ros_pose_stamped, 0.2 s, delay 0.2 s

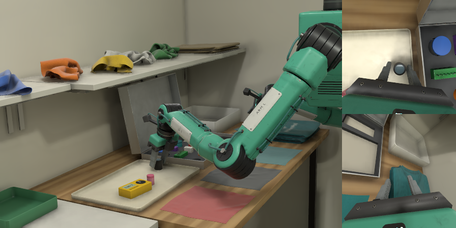R 409 -344 106, 59 -55 -59, 1 -73 69, 49. L 653 122 32, 35 -15 -93, -38 -92 0, 44. Base. Camera -28 1687 585, 36 -91 -21, -93 -36 -4
right_pose: {position: {x: 0.4091, y: -0.3441, z: 0.1063}, orientation: {x: 0.884, y: 0.116, z: 0.286, w: 0.351}}
right_gripper: {position: 0.0488}
left_pose: {position: {x: 0.6532, y: 0.1215, z: 0.0320}, orientation: {x: 0.963, y: -0.191, z: 0.188, w: 0.038}}
left_gripper: {position: 0.0444}
base: {forward: 0.0000, left: 0.0000, turn_left: 0.000}

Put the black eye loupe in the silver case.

right_pose: {position: {x: 0.4091, y: -0.3439, z: 0.1064}, orientation: {x: 0.884, y: 0.116, z: 0.286, w: 0.351}}
left_pose: {position: {x: 0.6529, y: 0.1209, z: 0.0322}, orientation: {x: 0.963, y: -0.191, z: 0.188, w: 0.038}}
left_gripper: {position: 0.0413}
